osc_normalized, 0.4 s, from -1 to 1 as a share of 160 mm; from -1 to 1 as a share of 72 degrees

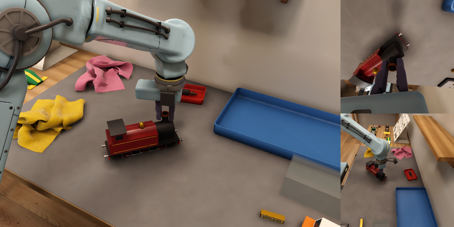R 572 -102 100, 0 0 -100, 36 -93 0, 19. Base. Camera 56 -373 563, 70 36 -62, 47 -88 2

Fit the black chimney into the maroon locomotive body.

[-0.020, -0.008, 0.000, -0.002, -0.003, -0.241, 0.07, 0.000, 0.000, 0.000]
